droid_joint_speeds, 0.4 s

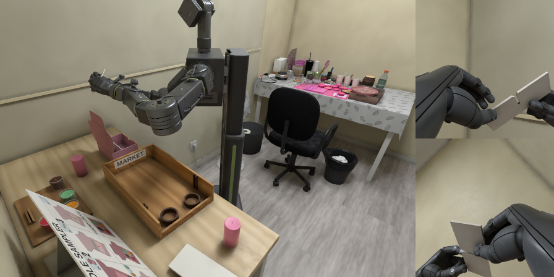R joints 39 1 -22 78 126 -52 -24, 538 78 387, -38 92 12, 71 21 67, 0, tips 13 33 105, 19 45 106, 5 44 106, -8 34 51, -18 34 46. L joints 75 75 -85 136 -27 -41 143, 517 157 383, 65 -66 -36, -66 -26 -71, 8, tips 13 -29 105, 20 -50 106, 5 -49 105, -8 -35 50, -18 -34 45. Torso joints 743. Base. Camera 69 1118 682, -3 -86 -51, -100 3 1

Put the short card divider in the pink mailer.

[0.04, 0.00, 0.03, -0.15, 0.00, -0.30, -0.31, 1.00, 0.000, 0.000, 0.000, 0.000, 0.000, 0.000, 0.000, 0.000, 0.000, 0.000, 0.000, 0.000, 0.000, 0.000, 0.000, 0.13, 0.31, 0.14, 0.01, 0.16, 0.52, 0.05, 0.58, 0.000, 0.025, 0.000, 0.000, -0.024, 0.000, 0.000, -0.023, 0.000, 0.000, 0.000, 0.006, 0.000, 0.000, 0.003, 0.000, 0.000, 0.000, 0.000]
